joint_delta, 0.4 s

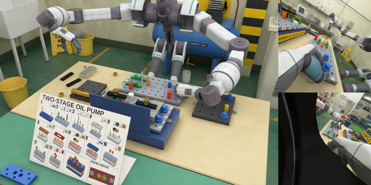R joints 115 69 -63 85 123 -100 -62, 671 -461 155, -15 0 -99, 4 100 0, 74, tips 22 11 154, 34 105 155, 9 105 154. L joints 115 50 -90 67 152 -99 -35, 694 286 37, -83 -27 -49, -31 95 -2, 17, tips 23 -33 153, 22 -85 155, 9 -55 79. Torso joints 287. Base. Camera 2013 506 877, -78 -29 -55, -35 94 -1

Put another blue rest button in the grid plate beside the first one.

R500500500500500500500501t500500500i500500500m500500500 L499501500501501501499502t500501500i500499500m500500500 B500500500
